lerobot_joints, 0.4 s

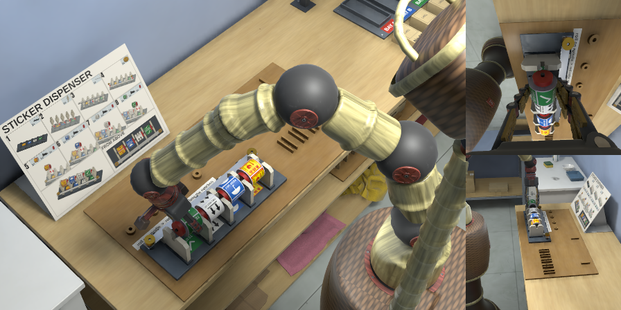R joints -30 20 27 93 -19 53 138, 519 201 123, -3 -31 -95, 100 -9 0, 56. Torso joints 249. Base. Camera -102 821 1492, 38 -49 -79, -80 -60 -1
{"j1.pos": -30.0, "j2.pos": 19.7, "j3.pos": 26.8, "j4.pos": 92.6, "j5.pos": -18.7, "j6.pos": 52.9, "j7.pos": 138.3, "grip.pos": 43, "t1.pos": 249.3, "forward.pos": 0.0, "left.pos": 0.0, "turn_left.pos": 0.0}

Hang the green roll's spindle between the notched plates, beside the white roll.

{"j1.pos": -32.2, "j2.pos": 23.1, "j3.pos": 26.6, "j4.pos": 89.8, "j5.pos": -22.1, "j6.pos": 57.1, "j7.pos": 142.4, "grip.pos": 36, "t1.pos": 249.3, "forward.pos": 0.0, "left.pos": 0.0, "turn_left.pos": 0.0}
